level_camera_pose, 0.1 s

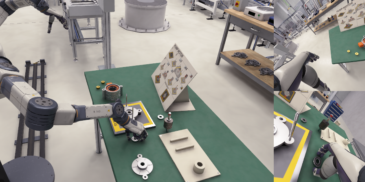R 28 840 812, 0 100 0, 100 0 7, 44, tips 15 18 124, 24 76 125, 6 77 125, -10 40 66, -21 39 60. L -467 489 1369, 0 100 0, -71 0 -70, 96, tips 15 12 123, 21 -106 124, 4 -106 125, -13 -107 122, -28 -104 102. Camera 1714, 2 56 83, 100 -4 0
R507710453500600500600500507044t500500500i500500500m500500500r500500500l500500500 L383622592500600500429500430096t500500500i500500500m500500500r500500500l500500500

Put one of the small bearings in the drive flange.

R507710453500600500600500507028t500512500i500488500m500488500
